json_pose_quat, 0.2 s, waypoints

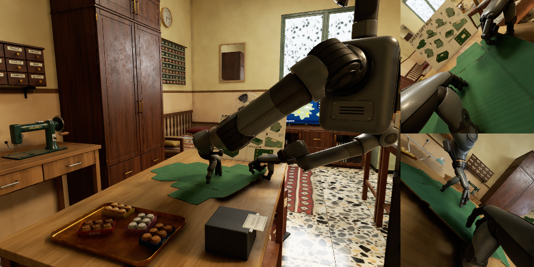R 448 -153 15, 38 9 -92, 90 20 39, 22, tips 17 20 108, 26 72 109, 6 44 75, -13 40 67. L 603 -12 16, 7 -1 -100, -21 98 -2, 96, tips 17 12 121, 29 -105 124, 6 -108 124, -18 -107 121. Camera -71 909 400, 62 -77 -15, -78 -63 -1
{"right": {"position": [0.448, -0.153, 0.015], "rotation": [0.125, 0.614, 0.763, 0.157], "gripper": 0.022, "thumb": [0.017, 0.020, 0.108], "index": [0.026, 0.072, 0.109], "middle": [0.006, 0.044, 0.075], "ring": [-0.013, 0.040, 0.067]}, "left": {"position": [0.603, -0.012, 0.016], "rotation": [0.036, -0.105, 0.994, -0.007], "gripper": 0.096, "thumb": [0.017, 0.012, 0.121], "index": [0.029, -0.105, 0.124], "middle": [0.006, -0.108, 0.124], "ring": [-0.018, -0.107, 0.121]}}

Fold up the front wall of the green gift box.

{"right": {"position": [0.470, -0.151, 0.038], "rotation": [0.054, 0.601, 0.783, 0.151], "gripper": 0.021}, "left": {"position": [0.603, -0.010, 0.003], "rotation": [0.030, -0.108, 0.994, 0.006], "thumb": [0.018, 0.008, 0.122], "index": [0.029, -0.108, 0.123], "middle": [0.006, -0.108, 0.125]}}
